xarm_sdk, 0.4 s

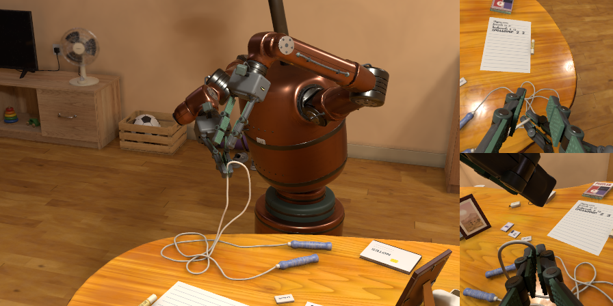R 646 536 987, 17 86 -47, 98 -20 0, 3. L 656 550 1089, 55 19 -81, 33 -94 0, 35. Camera 1352 1834 1663, -44 -81 -39, -88 48 0
right.set_servo_cartesian([646.4, 535.6, 987.4, 179.4, -61.9, 79.2])
right.set_gripper_position(20)
left.set_servo_cartesian([655.9, 549.6, 1088.7, 179.8, -35.9, 19.3])
left.set_gripper_position(214)

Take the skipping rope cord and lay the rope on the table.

right.set_servo_cartesian([611.3, 525.3, 947.9, 180.1, -60.5, 75.7])
right.set_gripper_position(0)
left.set_servo_cartesian([588.5, 557.8, 1122.8, 180.4, -35.7, 18.9])
left.set_gripper_position(272)
